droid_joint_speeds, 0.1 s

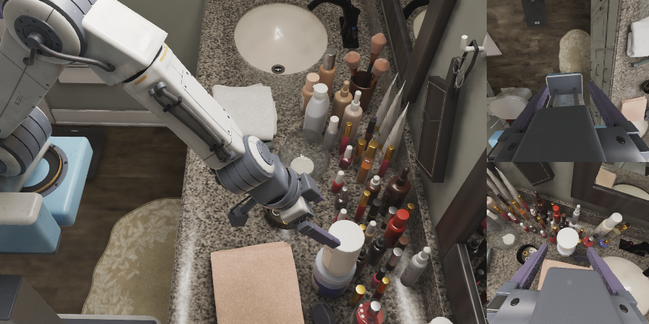R joints 105 29 114 68 17 -91, 213 -685 289, 14 -56 -82, -97 -24 0, 80. L joints -40 23 87 -1 71 41, 621 -84 399, 0 0 -100, 0 -100 0, 80. Torso joints 840. Camera -215 -558 1026, 60 2 -80, 3 -100 0

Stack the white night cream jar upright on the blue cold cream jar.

[0.01, -0.18, -0.03, -0.46, 0.13, 0.48, 0.00, 0.00, 0.00, 0.00, 0.00, 0.00, 0.00, 0.00, 0.000]
